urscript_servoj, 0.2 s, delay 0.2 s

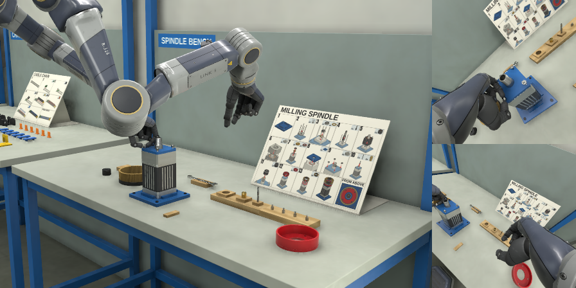R joints 77 40 -55 88 68 -84 -21, 465 -350 1152, -8 33 -94, 96 26 1, 12, tips 15 28 125, 15 66 125, 6 44 74, -10 40 66, -21 39 60. L joints 24 62 -117 88 19 -60 92, 478 36 1009, 0 0 -100, -100 9 0, 3, tips 17 -33 106, 18 -59 108, 6 -43 64, -9 -41 58, -22 -41 52. Torso joints 843. Base. Camera -478 -1222 1382, 70 68 -22, 70 -71 1
servoj([1.3508, 0.6968, -0.9681, 1.5375, 1.1818, -1.4692, -0.3609]) # right
rq_move(224) # right
set_thumb([0.015, 0.028, 0.125]) # right
set_index([0.015, 0.066, 0.125]) # right
set_middle([0.006, 0.044, 0.074]) # right
set_ring([-0.010, 0.040, 0.066]) # right
set_little([-0.021, 0.039, 0.060]) # right
servoj([0.4147, 1.0898, -2.0344, 1.5352, 0.3340, -1.0545, 1.6031]) # left
rq_move(247) # left
set_thumb([0.017, -0.033, 0.106]) # left
set_index([0.018, -0.059, 0.108]) # left
set_middle([0.006, -0.043, 0.064]) # left
set_ring([-0.009, -0.041, 0.058]) # left
set_little([-0.022, -0.041, 0.052]) # left
set_torso([0.843])
set_base([0.000, 0.000, 0.0000])

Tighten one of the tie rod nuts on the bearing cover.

servoj([1.3496, 0.6968, -0.9682, 1.5341, 1.1817, -1.4677, -0.3629]) # right
rq_move(226) # right
set_middle([0.006, 0.044, 0.075]) # right
set_little([-0.021, 0.039, 0.059]) # right
servoj([0.1874, 0.9468, -1.7782, 1.3645, 0.3571, -1.5227, 1.9918]) # left
rq_move(237) # left
set_thumb([0.017, -0.031, 0.106]) # left
set_index([0.017, -0.063, 0.108]) # left
set_middle([0.006, -0.043, 0.070]) # left
set_ring([-0.009, -0.040, 0.060]) # left
set_little([-0.022, -0.040, 0.055]) # left
set_base([0.000, 0.000, -0.0001])
